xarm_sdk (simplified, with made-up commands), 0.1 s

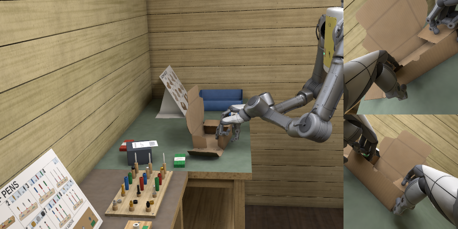R 571 -165 60, 50 10 -86, 85 16 51, 27, tips 15 21 122, 17 81 123, 7 47 80, -11 43 71. L 577 9 47, 21 -3 -98, -97 15 -21, 34, tips 14 -20 125, 16 -94 136, 7 -46 78, -11 -43 71. Base. Camera 500 1900 720, 17 -95 -27, -99 -16 -5
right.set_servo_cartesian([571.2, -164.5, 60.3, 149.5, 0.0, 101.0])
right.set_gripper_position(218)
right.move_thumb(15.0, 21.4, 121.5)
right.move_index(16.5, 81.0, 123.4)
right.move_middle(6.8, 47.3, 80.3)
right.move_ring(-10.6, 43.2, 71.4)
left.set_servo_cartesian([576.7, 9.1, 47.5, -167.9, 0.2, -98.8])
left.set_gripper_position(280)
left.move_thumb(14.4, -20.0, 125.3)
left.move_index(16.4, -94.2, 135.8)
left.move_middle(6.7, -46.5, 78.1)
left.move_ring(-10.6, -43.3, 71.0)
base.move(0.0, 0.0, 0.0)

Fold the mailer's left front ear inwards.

right.set_servo_cartesian([570.8, -165.4, 55.2, 150.1, -0.1, 101.0])
right.set_gripper_position(190)
right.move_thumb(15.0, 20.9, 122.5)
right.move_index(17.4, 74.4, 122.7)
right.move_middle(6.9, 47.3, 80.4)
right.move_ring(-10.6, 43.2, 71.8)
left.set_servo_cartesian([577.7, 9.5, 44.9, -168.1, 0.2, -98.8])
left.set_gripper_position(0)
left.move_thumb(15.4, -43.0, 120.3)
left.move_index(18.4, -62.2, 131.8)
left.move_middle(6.6, -46.5, 75.8)
left.move_ring(-10.6, -43.2, 68.4)
base.move(0.0, 0.1, 0.0)
